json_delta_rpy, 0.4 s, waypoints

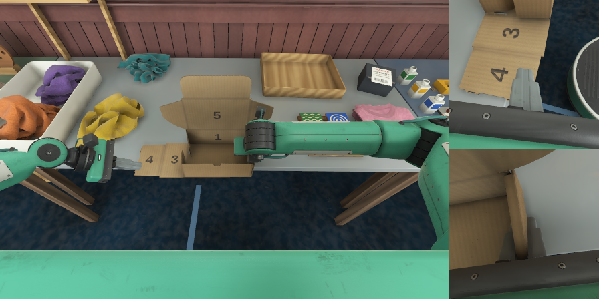R 521 -81 786, 45 1 -89, 1 -100 0, 9. L 451 272 809, 24 -72 -65, -96 -10 -25, 0. Base. Head 0 54. Camera 126 2 1342, 59 0 -81, 0 -100 0

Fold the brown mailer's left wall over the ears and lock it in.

{"right": {"position": {"x": -0.4, "y": -0.7, "z": -4.6}, "rotation": {"roll": 0.2, "pitch": 0.1, "yaw": -0.1}, "grip": 0.04}, "left": {"position": {"x": 3.8, "y": 59.2, "z": -27.9}, "rotation": {"roll": 9.3, "pitch": -10.2, "yaw": 3.8}}, "base": {"forward": -0.1, "left": -0.1, "turn_left": 0.0}}
